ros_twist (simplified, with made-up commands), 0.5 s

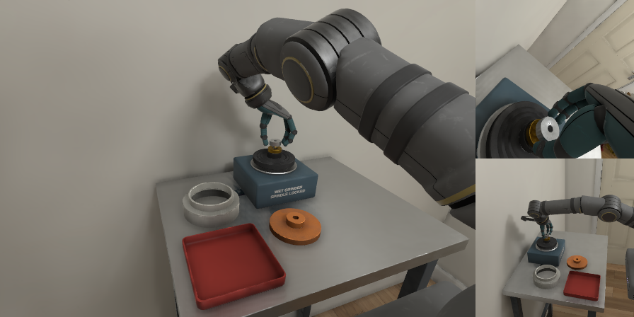R 593 -49 138, 0 0 -100, -21 -98 0, 35, tips 12 15 105, 17 63 105, 3 63 105. Base. Camera 25 270 374, 85 -33 -41, -35 -94 2

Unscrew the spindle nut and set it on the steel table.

twist: {linear: {x: -0.001, y: 0.000, z: 0.000}, angular: {x: 0.00, y: 0.00, z: 0.07}}
gripper: {position: 0.019}
thumb: {thumb_x: 0.000, thumb_y: 0.016, thumb_z: -0.002}
index: {index_x: 0.000, index_y: -0.011, index_z: 0.000}
middle: {middle_x: 0.001, middle_y: -0.009, middle_z: 0.000}
cmd_vel: {linear: {x: 0.000, y: 0.000}, angular: {z: 0.000}}
